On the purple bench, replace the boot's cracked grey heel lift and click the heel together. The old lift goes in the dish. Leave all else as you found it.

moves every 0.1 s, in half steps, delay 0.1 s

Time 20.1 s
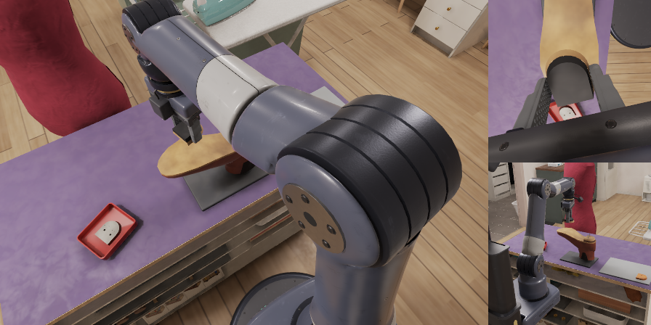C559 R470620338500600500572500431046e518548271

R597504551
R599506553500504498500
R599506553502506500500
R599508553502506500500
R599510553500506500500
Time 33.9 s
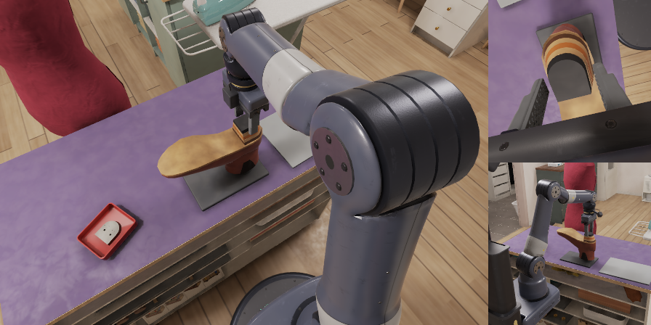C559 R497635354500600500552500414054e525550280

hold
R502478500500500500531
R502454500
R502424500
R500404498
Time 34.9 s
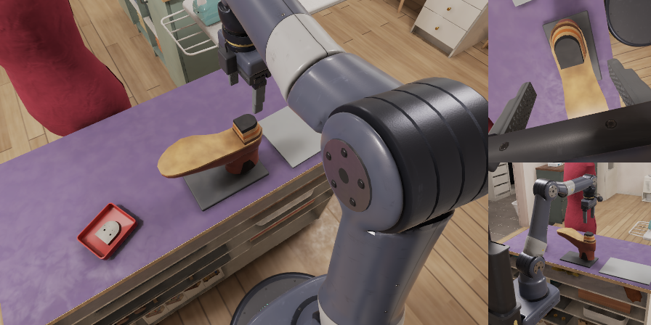C559 R497613354500600500552500414085e526548276

hold
hold
hold
hold
hold
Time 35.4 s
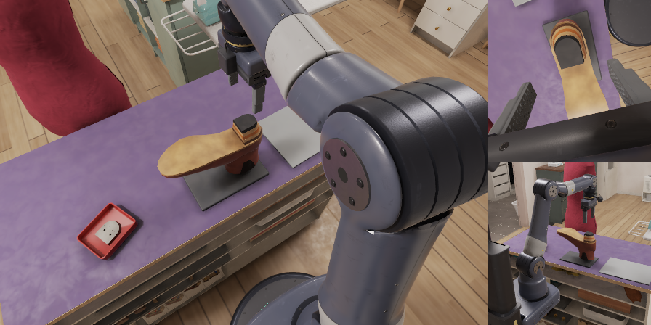C559 R497613354500600500552500414085e526548276

hold
hold
hold
hold
hold
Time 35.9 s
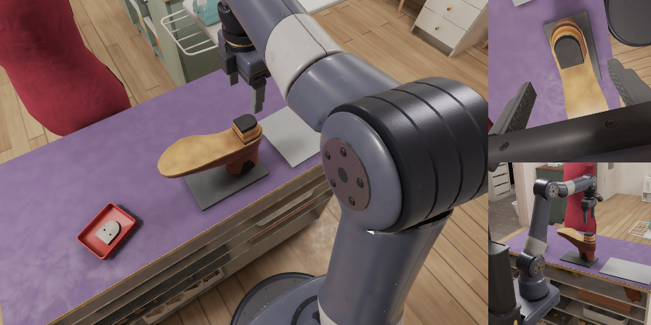C559 R497613354500600500552500414085e526548276

done
